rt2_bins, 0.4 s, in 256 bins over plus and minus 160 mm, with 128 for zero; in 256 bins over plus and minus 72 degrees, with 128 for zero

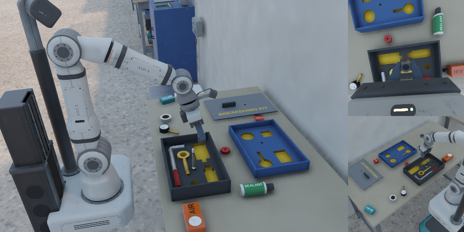R 452 -13 165, 27 0 -96, -5 -100 -1, 27. Base. Camera 255 -990 813, 9 86 -49, 99 -14 -7

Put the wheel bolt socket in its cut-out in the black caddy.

0 98 70 87 128 129 114 220 128 128 128
